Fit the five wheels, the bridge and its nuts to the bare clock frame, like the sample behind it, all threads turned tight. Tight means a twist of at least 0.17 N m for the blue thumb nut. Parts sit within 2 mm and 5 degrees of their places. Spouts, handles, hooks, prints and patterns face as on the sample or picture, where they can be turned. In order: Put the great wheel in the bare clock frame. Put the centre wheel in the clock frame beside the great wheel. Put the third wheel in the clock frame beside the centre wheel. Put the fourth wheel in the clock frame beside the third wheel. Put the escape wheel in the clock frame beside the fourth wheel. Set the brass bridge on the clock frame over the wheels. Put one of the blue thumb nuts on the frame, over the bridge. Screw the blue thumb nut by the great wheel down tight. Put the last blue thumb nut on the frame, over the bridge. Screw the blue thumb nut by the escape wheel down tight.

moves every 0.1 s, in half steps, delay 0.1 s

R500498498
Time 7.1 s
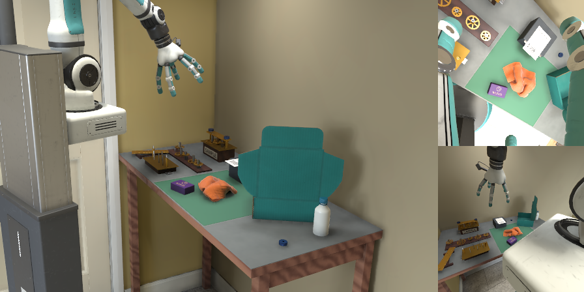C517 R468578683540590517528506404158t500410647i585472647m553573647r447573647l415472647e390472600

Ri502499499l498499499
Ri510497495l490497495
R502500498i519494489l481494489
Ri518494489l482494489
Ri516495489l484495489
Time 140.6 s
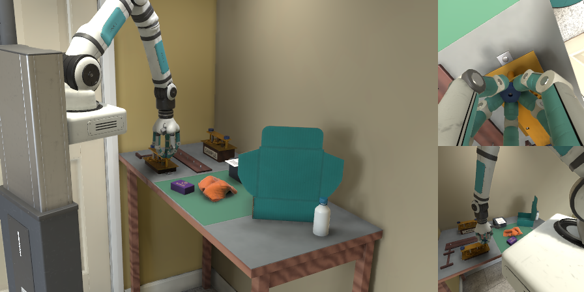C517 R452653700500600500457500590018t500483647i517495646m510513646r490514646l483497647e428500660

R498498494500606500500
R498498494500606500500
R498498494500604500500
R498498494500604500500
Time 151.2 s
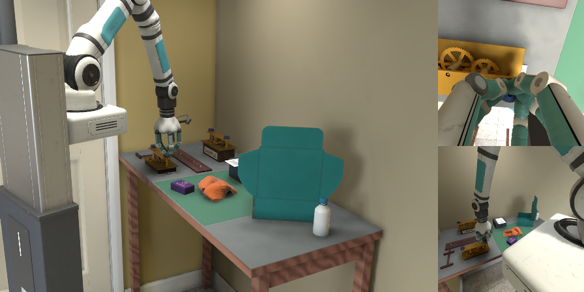C517 R453652700501600501468501405012t500488645i509493643m512505644r505516642l488490645e428499659

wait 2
R490506492t500501499i499502499m496501499r496496500l503505498
Rt500501500i499500500m499500500r499499500l501501500
R490506494498498502500t500499500i499500500m500500499r500501500l499500500
Ri500500499m500501500
R494506494500496500500t500500499i500500499r499501500l498500500
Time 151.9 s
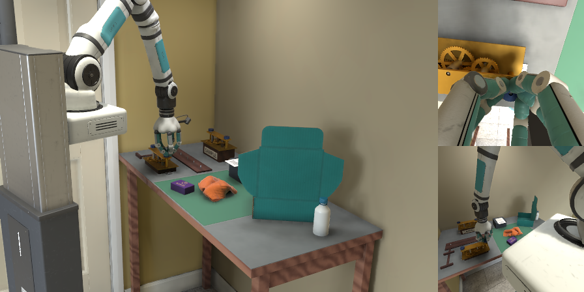C517 R452652700500600500469500405016t500485646i512493644m515505644r505517643l488489645e427499659

R496506494500492500500t500500499i500500499m499502500l498500500
R496504494498476502500t500497499i503499500m501504500r497503500l495499500
R496504494498452502500t500492500i509499501m503510501r491506502l490501500
R496504494500424502500t500491501i512499502m503512502r486503503l490501501
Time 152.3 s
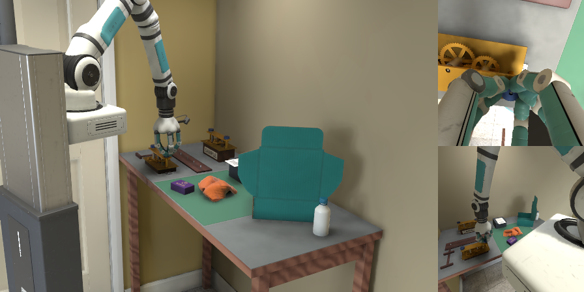C517 R452652699500600500481500402020t500483645i514492643m516508644r503518642l484488645e427499660

R498502496500402500500t500492501i513500503m502513503r488502503l494503501
R500498498500394500500t500497501m498507502r490499502l498503501
R500498498500394500500t500500501i501501501m497502501
R502498498500394500500t500502500i497501500r496499501
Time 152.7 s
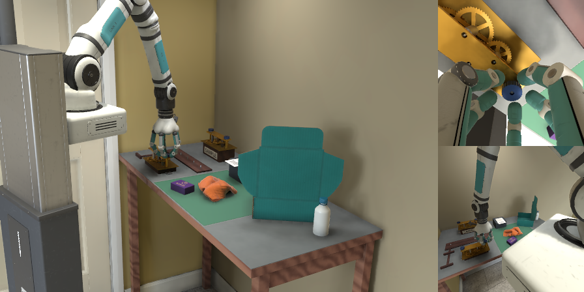C517 R451653699500600499550499414034t500474646i527492646m516520646r489520646l477491646e427499660

R500498498500394502500i496501500
R500498498500394502500t500501500
R500498498500394500500
R500498498500394500500
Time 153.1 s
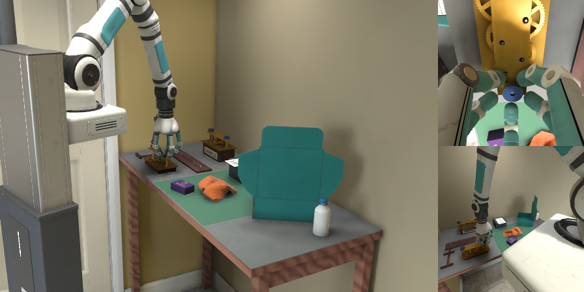C517 R452653699500600499597500476032t500476646i523493646m515519646r486519646l477492646e427500660

R500498498500392500500
R500498496500392500500
R500498496500394502500
R500498498500394502500
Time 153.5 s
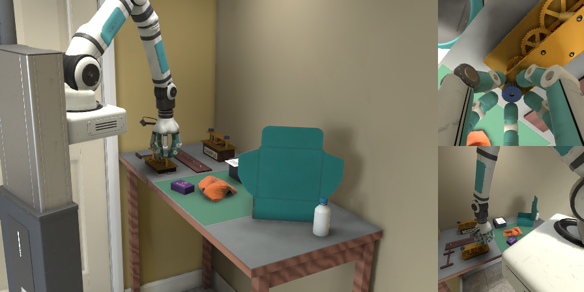C517 R451653699500600499585500553032t500476647i523493646m515519646r486519646l477492646e427499660

R500498498500398500500
R500498498500416500500
R500498498500440500500
R500498498500468500500
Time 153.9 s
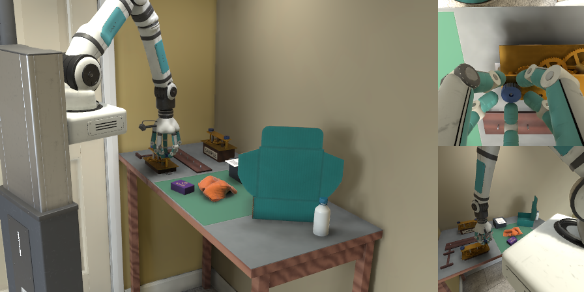C517 R452653699500600499532501595032t500476647i523493646m515519646r486519646l477492646e427499660

R500498496500488500500
hold
hold
R500500498502502500500t500502500i499500500m499499500r501499500l501501500
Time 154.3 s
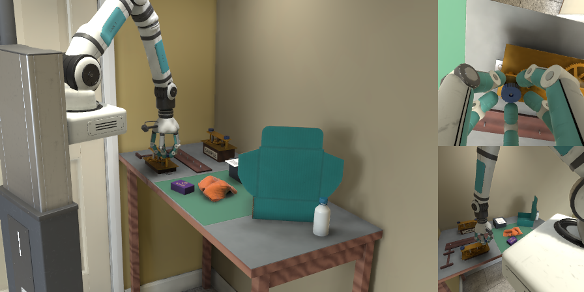C517 R452653699500600499523501597032t500476647i523493646m515519646r486519646l477492646e427499660

R500502498t500505500i496501500m497497500r502496500l504502500
R500502498500502500500t500505500
R500500498t500505500i496501500m497496500r503496500l504501500
R500498496500502500500t500505500i496501500m497496500r503496500l504501500
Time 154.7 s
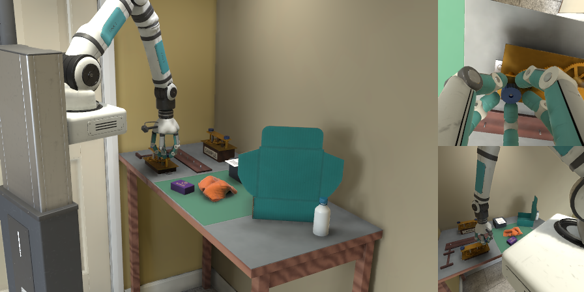C517 R452653699500600500524500597025t500481647i520494646m512517646r487517647l480494646e428500660

R500498496500506500500t500505500i496501500m497496500r501500500l504501500
R500500496500522500500t500500499i495502500m500499500l504501500
R498500498500544500500t500503498i498501499m498498498r502497498l501500499
R500500498500570500500t500508496i492503495m493492494r507489494l509502495
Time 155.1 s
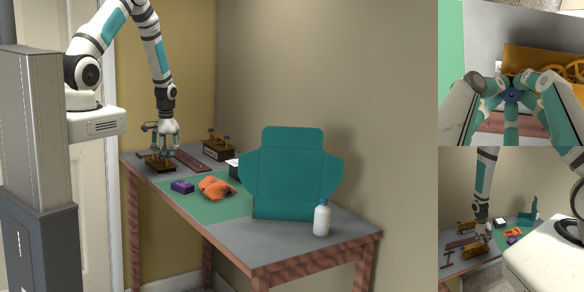C517 R452653699500600500535500594022t500483647i517494647m512515647r488517647l482495647e428500660

R500500498500588500500t500513494i485506490m488486490r511483490l517504490
R500498498502586500500t500515492i481508487m484483487r513480487l522506487
R500498498502578500500i482509488m482485487r510480487l519505488
R502498498500564500500i484511489m480488487r507478487l519503488
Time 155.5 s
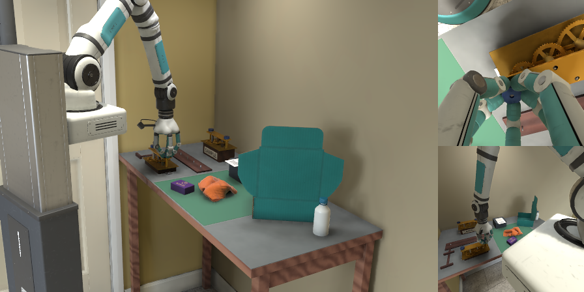C517 R451654699500600500582500557018t500485646i513492645m515510646r494518646l484497646e428500660

R502498496500550500500i486513490m478491489r504477488l520499489
R502498496500536500500i488514490m477494489r502475488l522497488
R502498496500526500500i489516491m475495489r500474488l523494488
R502498496500516500500i490517491m474496489l523492488
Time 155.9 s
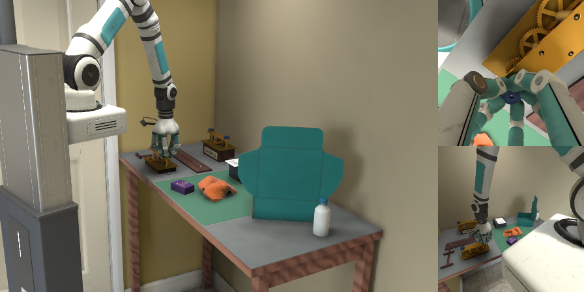C517 R451654699500600499596500527018t500485646i511490645m516507645r497518646l483500645e428500660

R502498496502510500500t501514492i490518491m473497489r498473488l523491488
R502498494502508500500t501514492i491519491m473497488r497472487l524490487
Rt501514492i491520491m474496488l524489487
R500498494
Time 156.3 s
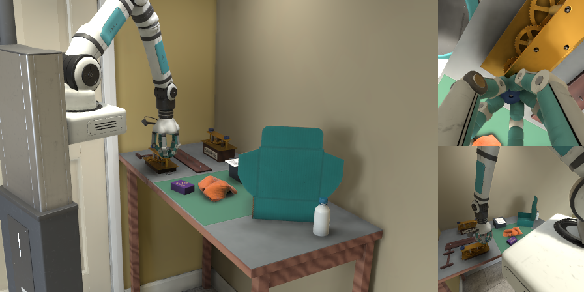C517 R452654700500600500598500521018t500484647i512490645m510513647r497518646l483498646e428500660

hold
Rt501512494i490513492m487489491r500480491l519496490
Rt500504498i497505498m494497498r500494498l507498498
R500498494500500500500t500499500i500499500m500501500r499500500l499500500
Rr499500500
R500500496498502500500i501501500m499501500r498500500
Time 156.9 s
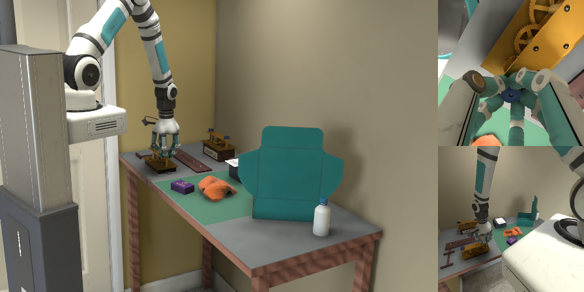C517 R452653699500600500598500521021t500482647i514489646m512514647r497519646l481498646e428500660

Rt500500499m499501500r498500500l499499500
R500500496500500500500t500497499i503501499m500503499r497502499l497498499
Rt500492499i508501500m503507499r493504500l493496500
Rt500489500i514500500m505511499r488506500l491494500
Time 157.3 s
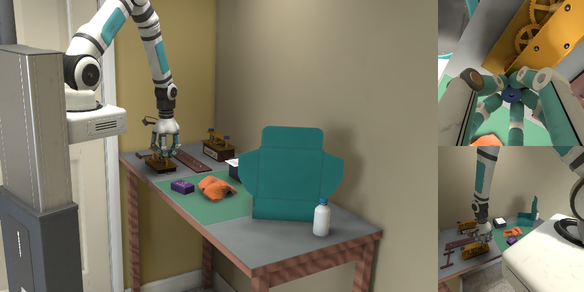C517 R452654699500600500598500521027t500479646i517489645m513517646r493521645l478496646e428500660

Rt500489500i516500501m507512500r488506501l490494501
Rt500492501i511500501m505508501l492495501
Ri505500501m503503501l496497501
Rt500503500i498501500m499498500r500498500l503500500
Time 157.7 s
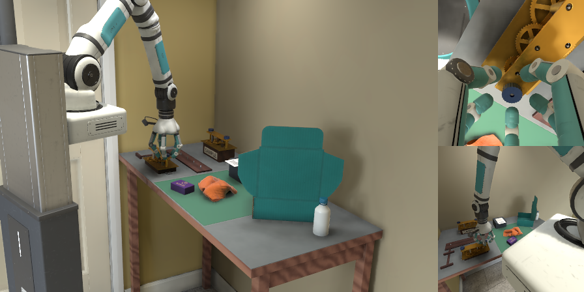C517 R452654699500600500598500521049t500468647i530490646m519527647r482527646l469490647e428500660

Rt500506500i496502500m497496500r502496500l505501500
R500498500500502500500m497496500r502496500l505502500
Rt500505500i496501500m497496500r502496500l505502500
R500498498500502500500t500506500i496501500m497496500r502496500l505502500
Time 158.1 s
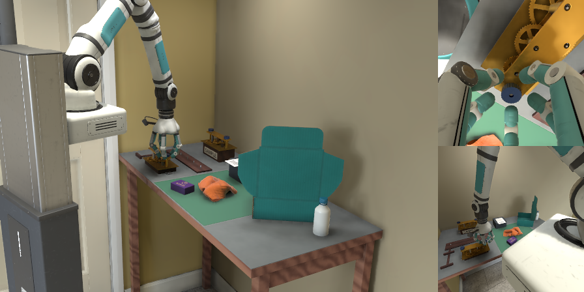C517 R452654699500600500598500520039t500474647i527491646m516523647r484523646l474492647e428500660

Rt500506500i496501500m497495500r503496500l505502500
R500498498500502500500t500506500i496501500r503496500l505502500
Rt500506500i496501500m497495500r503496500l505502500
R500498498502502500500t500504500i496501500m497495500r503496500l505502500
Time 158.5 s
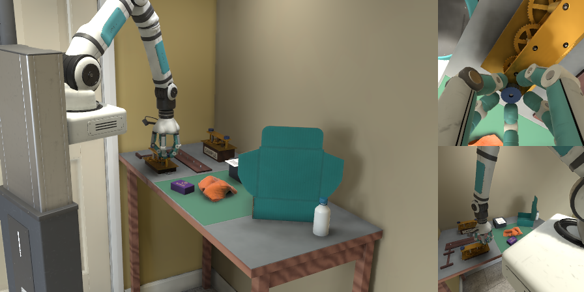C517 R452653699500600499598500519027t500480647i522493646m513519647r487518647l480494647e428500660

Rt500500499i496502500m500499500r503496500l506501500
R500500498500506500500i496502500r503496500l506501500
R500500498500522500500i496502500r503496500l501500499
R500500498500542498500i495501500r500500499
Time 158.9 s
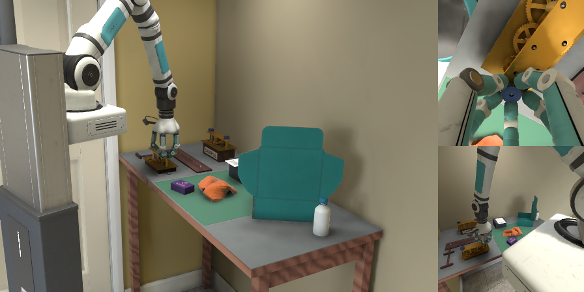C517 R452653699500600500599500511024t500481646i518494647m513518647r489515648l483495648e428500660

R500500498500564498500i495501500
R498500498500580500500t500504498i494502497m495494497r504493496l509503496
R500500496500580500500t500509496i489505493m491488493r509486493l516505493
R500500496500570500500t500513493i483508488m488483489r513480488l523507488
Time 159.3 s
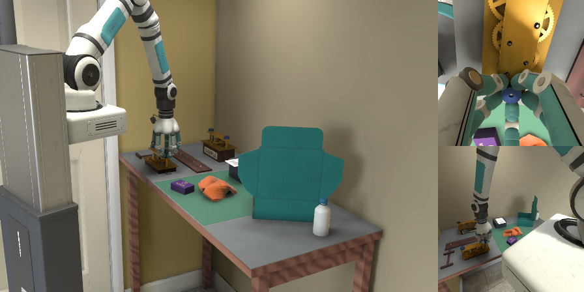C517 R452653699500600499591500459020t500483645i515492647m512514646r490515647l483496647e428500660

R500498498502556500500t500510495i484509489m489487491r511483489l520504489
R500498498502542500500t500508496i487511491m488491492r507484491l518501490
R502498500500530500500t500509495i486513489m485491490r506482489l520498489
R502498500500522500500t500511494i484515488m482490489r506480488l522497488
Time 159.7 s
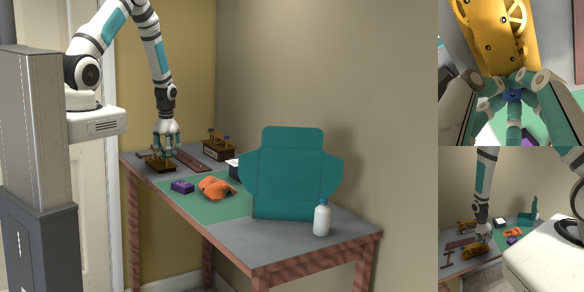C517 R451654699500600499573500431019t500484645i513488646m515511645r494516646l484500646e428500660

R502498498500514500500i484517488m481490489r506479488l523497487
R502498498502510498500i486518489r506478488l523496487
Ri486519488m480491489r505478488l524495487
hold
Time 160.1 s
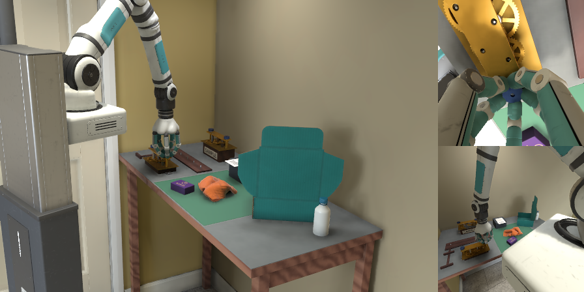C517 R451654699500600500567500426018t500484645i513489646m515511645r494516646l486494646e428500660

R502498498i486519488m479492489r505477487l521502487
Rt501511494r505476486l519506487
R502498498500502500500t501514491i482521484m476488484r507472482l523509483
Rt501517490i479522481m474484481r510469478l527510480
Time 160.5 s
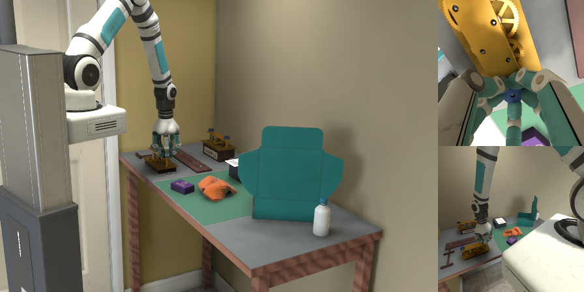C517 R451654700500600500567500426018t500485645i513489646m514512645r494516646l487492646e428500660

R502498498500506500500t501517489i478522480m474483480r511468477l527510479
R502498496500516500500t501516490l527511479
R502498496502526500500t501516490i479522481m474484481r510468477
R502496496502536500500t501516490
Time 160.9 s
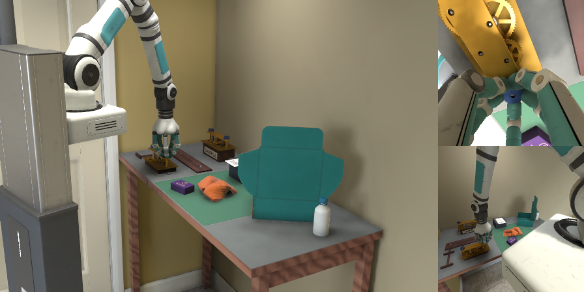C517 R451654700500600500559500420018t500485644i513489645m515512645r494516646l487493646e428500660

R502496496500540500500t501516490i480523482r509467477
R502498496500536500500t502516490m473485481
R502498496500530500500t502516490i480524481m472485480r507466476l528509478
R502498494502524500500t502516490i481524482m471486480r506464476
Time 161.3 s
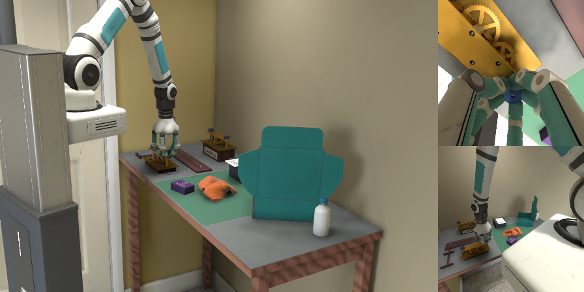C517 R452654700500600499538499407018t500485645i514494645m515510645r495518647l485495646e428500660

R500498494502516500500t502516490i479518482m471487480
R498498494500510500500t502516490i479516483m471489481l532507477
R498498494500508500500t502516490r506463475
Rt502516490m471490481
